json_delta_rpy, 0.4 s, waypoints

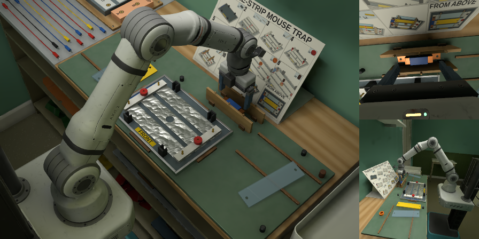R 631 -12 90, 0 0 -100, 3 -100 0, 100. Base. Camera -121 -663 1181, 39 49 -78, 77 -63 -1

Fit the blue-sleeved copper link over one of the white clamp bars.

{"arm": {"position": {"x": -1.4, "y": 0.4, "z": -51.7}, "rotation": {"roll": -0.1, "pitch": -0.1, "yaw": -0.1}}, "base": {"forward": -0.1, "left": 0.0, "turn_left": 0.0}}
